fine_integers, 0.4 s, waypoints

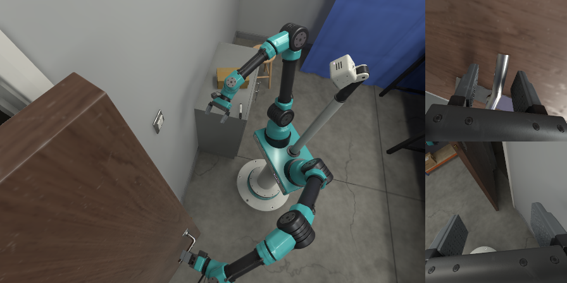R 464 -238 366, 69 50 -52, 55 -83 -8, 94. L 823 346 219, 70 -67 -27, 23 -15 96, 50. Camera 705 349 1320, -17 -42 -89, -94 35 1
46386,-23846,36591,-23870,-6550,-12967,9400,82323,34574,21881,17102,7776,5286,4990

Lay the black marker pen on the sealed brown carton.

46379,-23841,36598,-23873,-6552,-12970,9400,77493,39272,23850,17106,7772,5293,4990
